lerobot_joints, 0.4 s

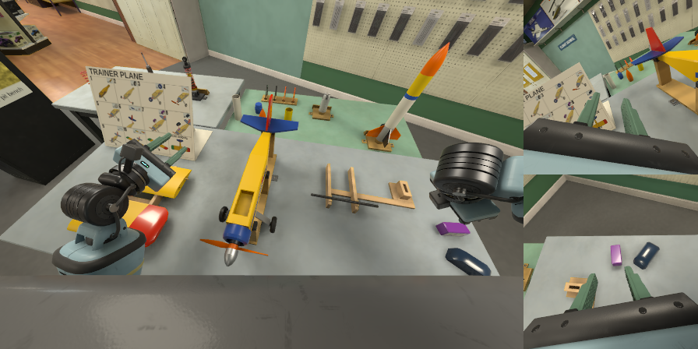R joints 136 75 -127 131 -121 106 142, 371 -476 136, 4 -64 -77, -100 -6 -1, 49. L joints 27 9 5 136 -151 61 -52, 519 231 205, 93 -31 -18, -35 -68 -64, 39. Torso joints 425. Base. Head 0 53. Camera 178 0 525, 60 0 -80, 0 -100 0
{"right_j1.pos": 136.1, "right_j2.pos": 74.8, "right_j3.pos": -126.7, "right_j4.pos": 130.6, "right_j5.pos": -121.1, "right_j6.pos": 105.7, "right_j7.pos": 141.6, "right_grip.pos": 45, "left_j1.pos": 27.0, "left_j2.pos": 8.5, "left_j3.pos": 5.4, "left_j4.pos": 136.5, "left_j5.pos": -150.8, "left_j6.pos": 60.9, "left_j7.pos": -52.0, "left_grip.pos": 35, "t1.pos": 425.0, "forward.pos": 0.0, "left.pos": 0.0, "turn_left.pos": 0.0, "pan.pos": 0.0, "tilt.pos": 53.0}

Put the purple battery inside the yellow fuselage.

{"right_j1.pos": 127.8, "right_j2.pos": 81.5, "right_j3.pos": -125.7, "right_j4.pos": 121.4, "right_j5.pos": -128.4, "right_j6.pos": 98.9, "right_j7.pos": 137.6, "right_grip.pos": 45, "left_j1.pos": 27.1, "left_j2.pos": 8.5, "left_j3.pos": 5.4, "left_j4.pos": 136.5, "left_j5.pos": -150.9, "left_j6.pos": 61.0, "left_j7.pos": -51.9, "left_grip.pos": 35, "t1.pos": 424.6, "forward.pos": 0.2, "left.pos": 0.0, "turn_left.pos": 0.0, "pan.pos": 0.1, "tilt.pos": 52.9}
